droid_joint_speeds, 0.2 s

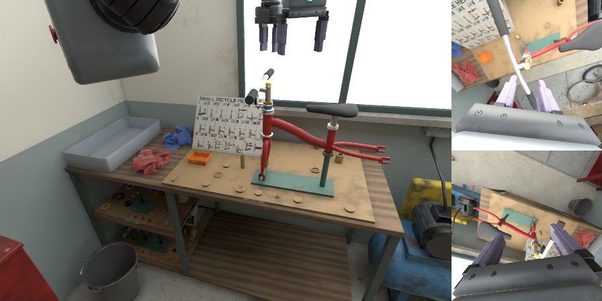R joints 135 34 -123 113 -71 32 93, 448 -193 593, 0 0 -100, -94 35 0, 94. L joints 123 3 -117 84 -69 36 -1, 507 1 572, 0 0 -100, 17 -98 0, 41. Torso joints 609. Base. Camera -79 -694 698, 42 75 -50, 85 -52 -6

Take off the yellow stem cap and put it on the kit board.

[-0.01, 0.01, 0.02, 0.00, -0.02, 0.00, 0.00, 0.00, 0.00, 0.01, 0.00, 0.01, 0.00, 0.00, 0.00, 0.56, -0.089, 0.000, 0.000, 0.00]
